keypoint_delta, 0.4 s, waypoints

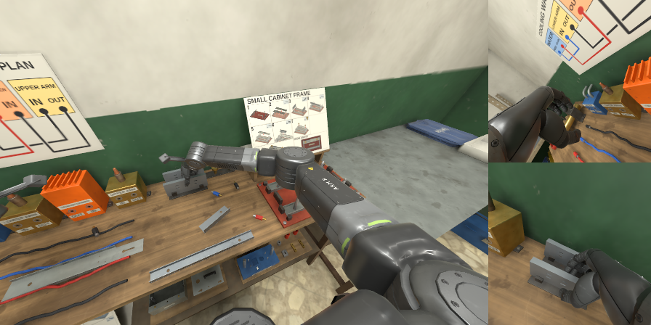R -249 515 492, -24 96 -14, -38 3 92, 33, tips 15 23 124, 23 71 126, 7 71 126, -10 40 66, -21 39 59. L -631 345 196, -53 85 1, 79 50 -34, 45, tips 15 -17 124, 21 -76 126, 4 -77 125, -12 -77 122, -28 -79 109. Base. Head -22 39. Camera 588, 0 64 77, 100 -1 0

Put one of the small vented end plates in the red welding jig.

R500511499498500505502500497t500500500i500500500r500500500l500500500 L500500500504502498496498502t500500500i500500501m500500500r500500500l500500500 B500500500
